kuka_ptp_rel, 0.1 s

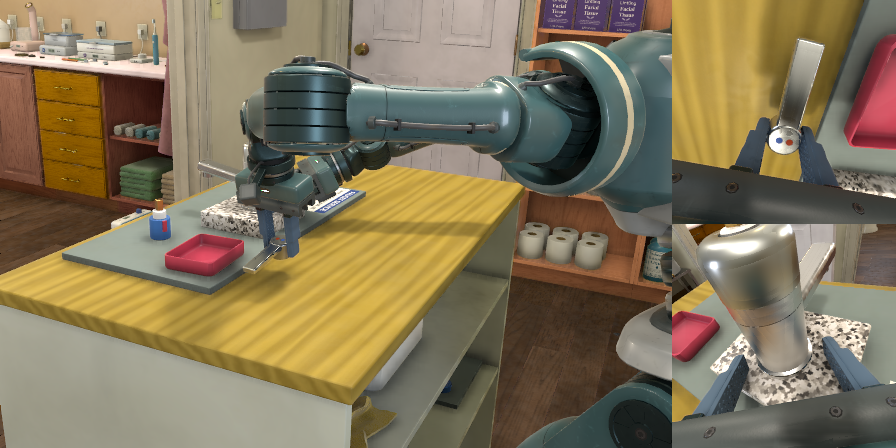R joints 83 -17 -118 38 -16 10 -61, 601 266 57, 40 80 -43, 89 -45 0, 81. L joints 115 78 -126 108 -81 68 -41, 413 365 46, 9 -19 -98, 92 38 1, 32. Torso joints 334. Base. Camera -461 952 442, 74 -59 -32, -61 -79 3

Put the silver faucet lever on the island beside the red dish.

L: PTP_REL {A1 -3.17, A2 0.19, A3 2.35, A4 -0.21, A5 -0.79, A6 -0.59, A7 0.02}
L: GRIP(0.0)
